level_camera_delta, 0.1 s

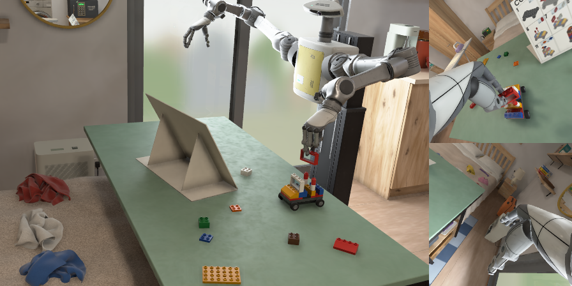R -65 417 2620, 0 100 0, -93 0 -38, 104, tips 9 -10 133, 25 112 135, 6 113 135, -11 113 131. L 352 573 1536, -2 100 -3, 72 3 69, 2, tips 16 -38 134, 17 -63 136, 7 -49 68, -11 -46 60. Base. Camera 749, 2 34 94, 100 -6 0

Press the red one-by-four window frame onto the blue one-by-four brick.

R500500500500500500500t500500500i500500500m500500500r500500500 L527506489499519501498t504468486i506533483m500500500r500500500 B500500500
